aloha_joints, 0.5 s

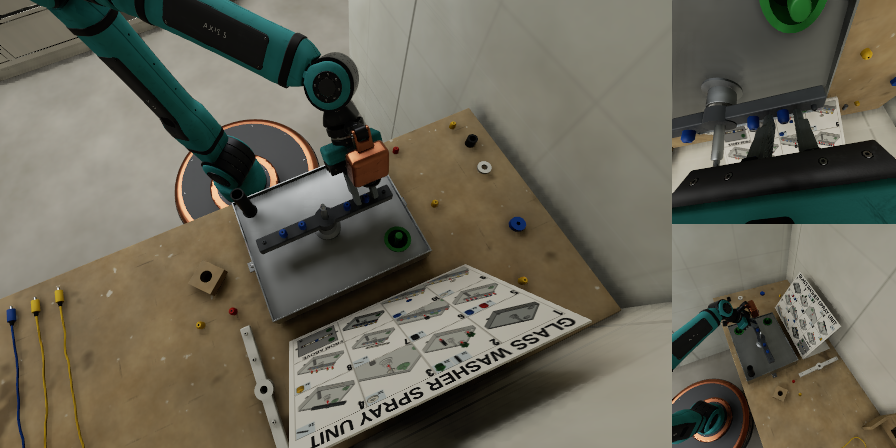R joints -51 -18 123 -36 50 63, 458 331 123, 64 7 -77, -11 99 0, 27. Camera 725 220 712, -36 6 -93, 29 95 -6
[-0.892, -0.306, 2.153, -0.637, 0.866, 1.093, 0.24]

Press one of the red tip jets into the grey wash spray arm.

[-0.874, -0.322, 2.089, -0.584, 0.927, 1.010, 0.24]
